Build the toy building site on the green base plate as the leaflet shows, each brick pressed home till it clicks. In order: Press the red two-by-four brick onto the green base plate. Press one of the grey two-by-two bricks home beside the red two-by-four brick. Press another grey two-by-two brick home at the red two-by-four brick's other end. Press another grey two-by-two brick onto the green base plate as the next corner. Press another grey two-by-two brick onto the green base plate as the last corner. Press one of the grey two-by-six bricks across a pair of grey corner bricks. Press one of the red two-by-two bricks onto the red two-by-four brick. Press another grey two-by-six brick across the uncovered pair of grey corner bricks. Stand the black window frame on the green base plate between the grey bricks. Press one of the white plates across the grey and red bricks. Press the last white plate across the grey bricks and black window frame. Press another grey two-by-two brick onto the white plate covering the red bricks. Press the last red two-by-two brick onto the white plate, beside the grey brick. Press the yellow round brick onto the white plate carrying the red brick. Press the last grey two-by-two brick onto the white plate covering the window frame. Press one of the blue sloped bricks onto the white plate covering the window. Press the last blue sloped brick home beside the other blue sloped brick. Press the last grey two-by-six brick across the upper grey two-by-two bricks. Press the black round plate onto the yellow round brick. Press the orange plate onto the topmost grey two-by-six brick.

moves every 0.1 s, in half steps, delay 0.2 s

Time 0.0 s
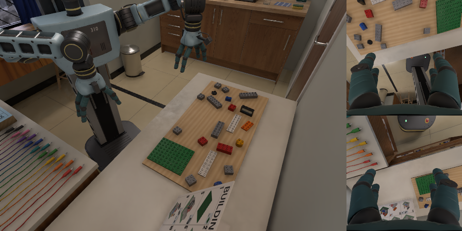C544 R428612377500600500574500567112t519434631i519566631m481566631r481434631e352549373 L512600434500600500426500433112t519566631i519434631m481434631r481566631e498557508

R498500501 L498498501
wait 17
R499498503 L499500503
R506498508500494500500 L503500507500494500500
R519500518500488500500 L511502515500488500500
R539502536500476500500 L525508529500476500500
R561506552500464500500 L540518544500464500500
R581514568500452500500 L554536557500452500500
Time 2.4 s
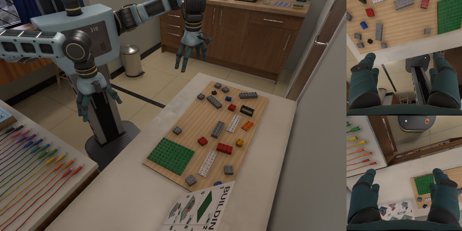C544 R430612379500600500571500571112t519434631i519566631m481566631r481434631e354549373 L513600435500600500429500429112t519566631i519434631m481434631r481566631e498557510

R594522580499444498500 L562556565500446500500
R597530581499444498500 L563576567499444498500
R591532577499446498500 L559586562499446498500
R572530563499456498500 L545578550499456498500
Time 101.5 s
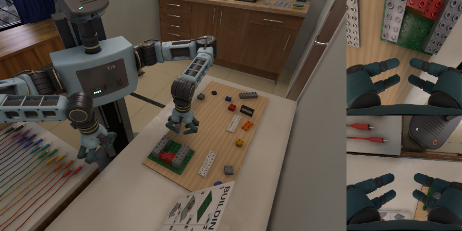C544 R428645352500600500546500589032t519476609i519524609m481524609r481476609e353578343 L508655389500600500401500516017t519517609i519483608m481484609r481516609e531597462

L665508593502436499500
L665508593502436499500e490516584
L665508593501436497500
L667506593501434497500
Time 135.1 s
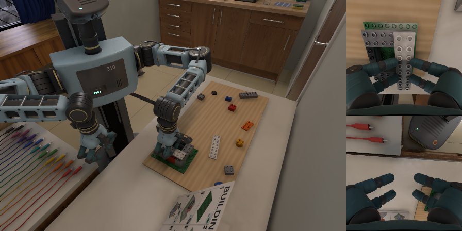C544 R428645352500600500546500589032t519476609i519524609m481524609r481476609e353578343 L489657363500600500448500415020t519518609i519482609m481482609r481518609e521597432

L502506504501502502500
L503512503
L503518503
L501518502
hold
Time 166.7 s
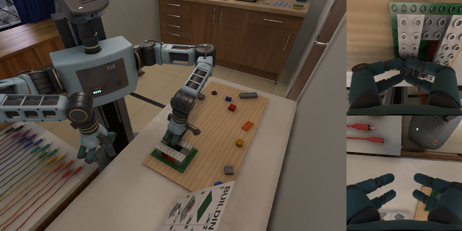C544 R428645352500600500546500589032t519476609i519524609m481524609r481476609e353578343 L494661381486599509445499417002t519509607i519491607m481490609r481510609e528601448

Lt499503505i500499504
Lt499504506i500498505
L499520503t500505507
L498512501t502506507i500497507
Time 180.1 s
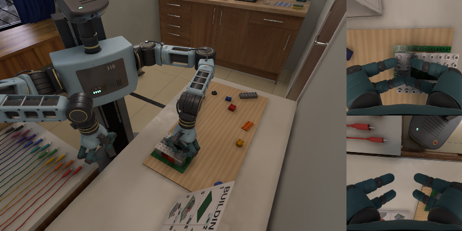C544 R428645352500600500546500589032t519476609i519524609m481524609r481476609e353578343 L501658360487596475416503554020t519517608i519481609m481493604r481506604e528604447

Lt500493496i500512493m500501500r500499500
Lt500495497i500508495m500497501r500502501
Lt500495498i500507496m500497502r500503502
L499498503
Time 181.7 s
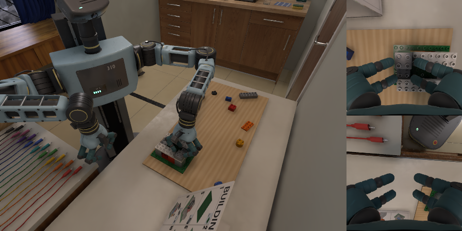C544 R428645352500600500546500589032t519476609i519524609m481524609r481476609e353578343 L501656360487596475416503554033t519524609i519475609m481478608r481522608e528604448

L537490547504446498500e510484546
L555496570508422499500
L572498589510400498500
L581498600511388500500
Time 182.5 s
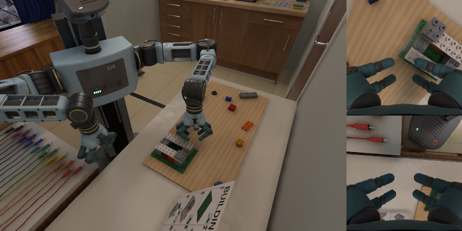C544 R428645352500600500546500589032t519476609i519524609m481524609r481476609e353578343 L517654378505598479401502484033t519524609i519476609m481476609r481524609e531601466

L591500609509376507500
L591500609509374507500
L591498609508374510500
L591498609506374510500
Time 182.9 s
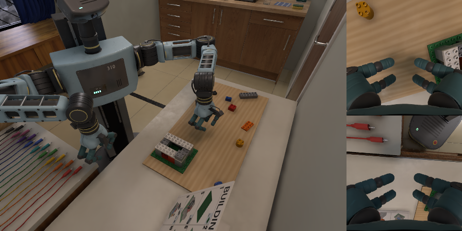C544 R428645352500600500546500589032t519476609i519524609m481524609r481476609e353578343 L531654394512599489430500428033t519524609i519476609m481476609r481524609e531603478

L594498610503374512500
L592500611503374512500
L592502611500376511500
L592506611498376512500
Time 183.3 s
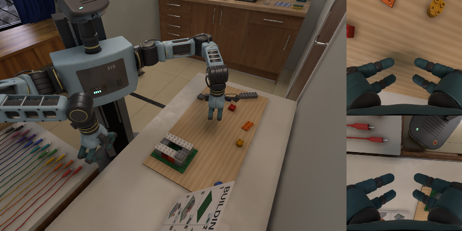C544 R428645352500600500546500589032t519476609i519524609m481524609r481476609e353578343 L545654410509600499488500401033t519524609i519476609m481476609r481524609e528604488

L588522606498380510500
L583544600495388509500
L567554582495408504500
L550552563497432503500
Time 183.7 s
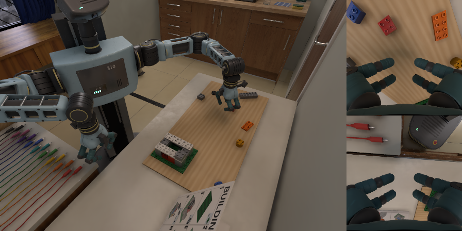C544 R428645352500600500546500589032t519476609i519524609m481524609r481476609e353578343 L559655427502600502550500413033t519524609i519476609m481476609r481524609e525606496

L530536540498458501500
hold
L504508509
hold
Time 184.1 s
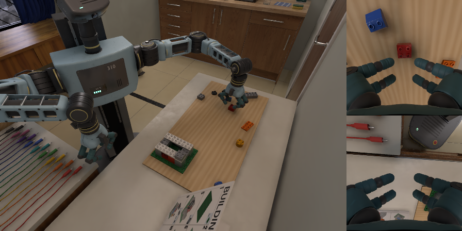C544 R428645352500600500546500589032t519476609i519524609m481524609r481476609e353578343 L567663436499600500577500437033t519524609i519476609m481476609r481524609e524607500

hold
hold
hold
hold
hold
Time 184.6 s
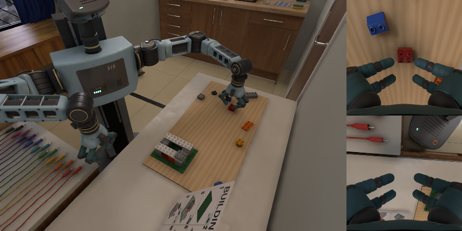C544 R428645352500600500546500589032t519476609i519524609m481524609r481476609e353578343 L567664436500600500579500438033t519524609i519476609m481476609r481524609e524607500

L497496499
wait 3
L496508495
L495516493
L495526493
L496530495t500495500i500505500m500505501r500495500
L497526497
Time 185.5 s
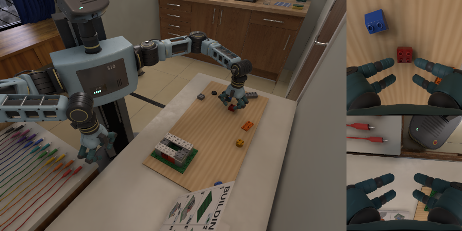C544 R428645352500600500546500589032t519476609i519524609m481524609r481476609e353578343 L567666436500600500579500438033t519524609i519476609m481476609r481524609e524607499

L496522500t500495500i500505500m500505500r500495500
Lt500495500i500505500m500505500r500495500
L498506501t500495500i500505500m500505500r500495500
L498502501t500495500i500505500m500505500r500495500
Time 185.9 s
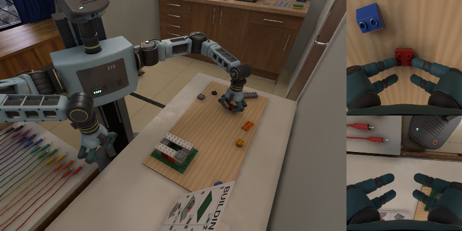C544 R428645352500600500546500589032t519476609i519524609m481524609r481476609e353578343 L567669435500600500579500438022t519519609i519481609m481481609r481518609e524607499

L498504501t500499500i500500499m500505500r500495500
Li500500499m500505500r500495500
Lt500498499i500502499m500501500r500499500
Lt500496498i500506497m500503497r500497497
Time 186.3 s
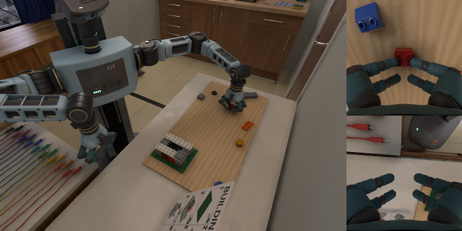C544 R428645352500600500546500589032t519476609i519524609m481524609r481476609e353578343 L567669435500600500579500438020t519517609i519481609m481487609r481513609e524607499

Lt500494497i500510495m500506495r500494495
L496500502t500492495i500513493m500508493r500492494
L496494502m500506495r500494496
L496480502m500504498
L492458497500502500500m500502499r500498499
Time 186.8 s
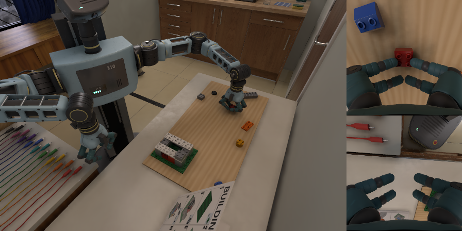C544 R428645352500600500546500589032t519476609i519524609m481524609r481476609e353578343 L567669435500600500579500438020t519517609i519481609m481493604r481507604e524607499

L477422481500512500500
L456396462500522500500
L425394434500540500500
L399410410500554500500
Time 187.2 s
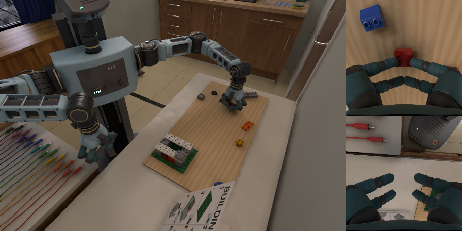C544 R428645352500600500546500589032t519476609i519524609m481524609r481476609e353578343 L565663434500600500577500436020t519517609i519481610m481494604r481506604e524606499

L378440391500566500500
L367466380500570500500
L361486376500574500500e526488413
L358496373501576502500e526486398
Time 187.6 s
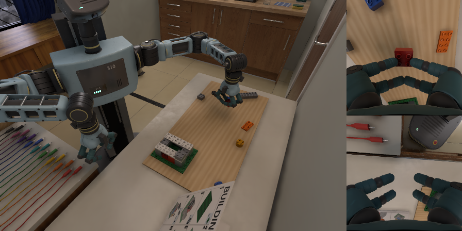C544 R428645352500600500546500589032t519476609i519524609m481524609r481476609e353578343 L551650421501600500558500418020t519517609i519481610m481494604r481506604e527605491

L358498373501576502500
L358500373501576502500
L356500374498576501500
L355500372498576501500
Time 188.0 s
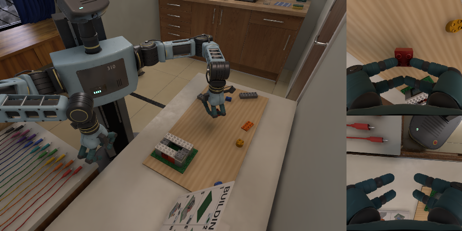C544 R428645352500600500546500589032t519476609i519524609m481524609r481476609e353578343 L531649402501600501522500403020t519517609i519481610m481494604r481506604e531603475

L355500372498576501500
L358502373499576503500e470488346
L365502379499574503500e459492350
L375502388498568501500e448490361
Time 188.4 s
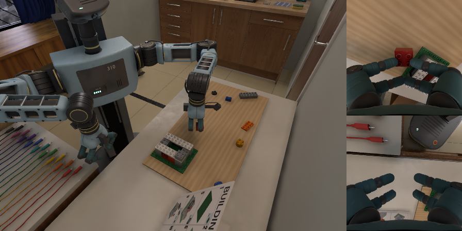C544 R428645352500600500546500589032t519476609i519524609m481524609r481476609e353578343 L510649383501600501484501401020t519517609i519481610m481494604r481506604e530602453

L398500413498554501500
L424502437498538501500
L454500463498522501500
L475500482498512501500
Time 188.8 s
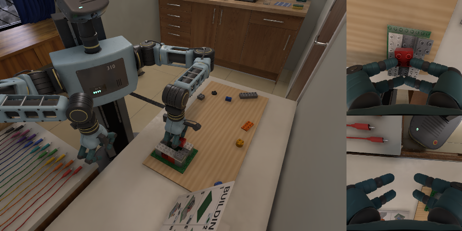C544 R428645352500600500546500589032t519476609i519524609m481524609r481476609e353578343 L492649367501600501452501412020t519517609i519481610m481494604r481506604e523600435

L491500493t500492496i500513491
hold
hold
hold
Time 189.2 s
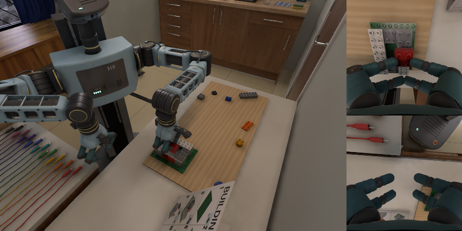C544 R428645352500600500546500589032t519476609i519524609m481524609r481476609e353578343 L488649363500600500446501416020t519517609i519481610m481494604r481506604e521600432

hold
hold
L502500504
hold
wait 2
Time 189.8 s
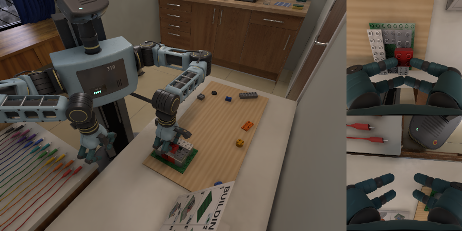C544 R428645352500600500546500589032t519476609i519524609m481524609r481476609e353578343 L488650363500600500445500416020t519517610i519481610m481494604r481506604e521600432

hold
L497504503
L495508504502500499500
L497518503
L497526503
L501526502
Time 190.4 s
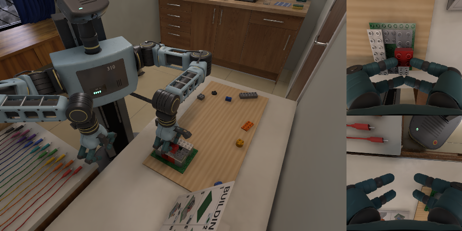C544 R428645352500600500546500589032t519476609i519524609m481524609r481476609e353578343 L488650364500600501446501416020t519517610i519481610m481494604r481506604e521601432

L501522502
L501514502
hold
hold
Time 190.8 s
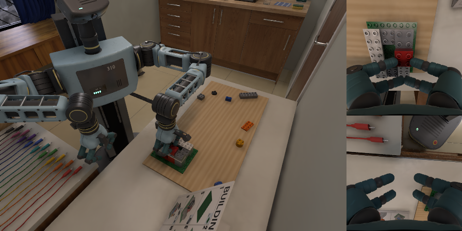C544 R428645352500600500546500589032t519476609i519524609m481524609r481476609e353578343 L488654364501600501445501416020t519517610i519481610m481494604r481506604e521602432

hold
hold
L499500503501502497500
L499502503
L498504501
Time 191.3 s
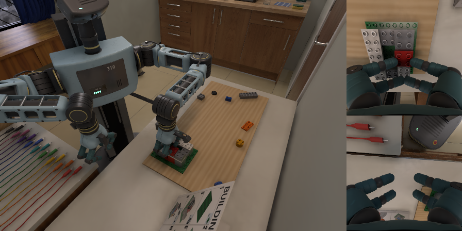C544 R428645352500600500546500589032t519476609i519524609m481524609r481476609e353578343 L488655364501600501445501416020t519517610i519481610m481494604r481506604e521603432

L500506500
L500508500
L501510502
L499514503
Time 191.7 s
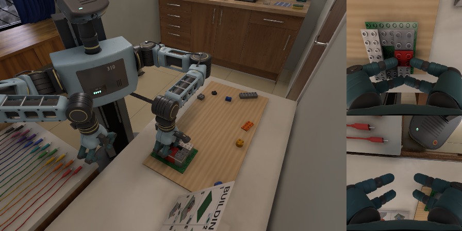C544 R428645352500600500546500589032t519476609i519524609m481524609r481476609e353578343 L488656364502600502445502417020t519517610i519481610m481494604r481506604e521603432

L499520503
L501524502501500502500
L501524502
L499524503
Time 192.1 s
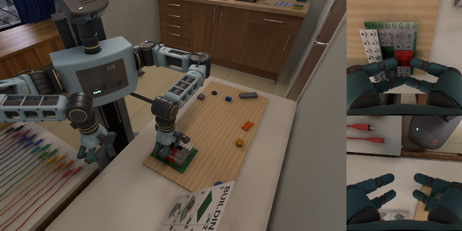C544 R428645352500600500546500589032t519476609i519524609m481524609r481476609e353578343 L488657364502600501445502417020t519517609i519481609m481494604r481506604e521603432

hold
L502516504
L502510504
L502502504
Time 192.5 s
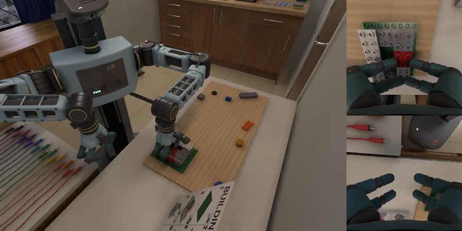C544 R427645352500600500546500589032t519476609i519524609m481524609r481476609e353578343 L488657363502600500445502417020t519516608i519480608m481494604r481506604e521604432

L500496504
L500494504
L499492503
hold
Lt500492495i500513492
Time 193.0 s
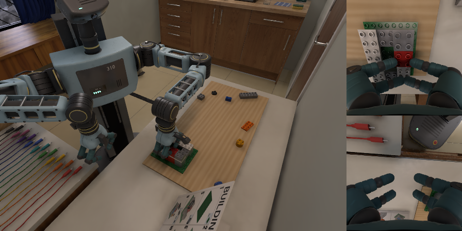C544 R428645352500600500546500589032t519476609i519524609m481524609r481476609e353578343 L488657364501600501445502417020t519517609i519481609m481494604r481506604e521603432

hold
hold
hold
L501500502t500494496i500511494r500499499
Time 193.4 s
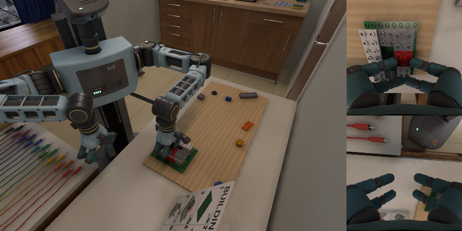C544 R428645352500600500546500589032t519476609i519524609m481524609r481476609e353578343 L488656364501600502445502417020t519517609i519481610m481494604r481506604e521603432

L501502502t500498499i500504498m500501500
L501504502t500501500i500499500m500499500r500501500
Lt500503500i500496500m500497500r500503500
L499498503t500506500i500494500m500495500r500505500
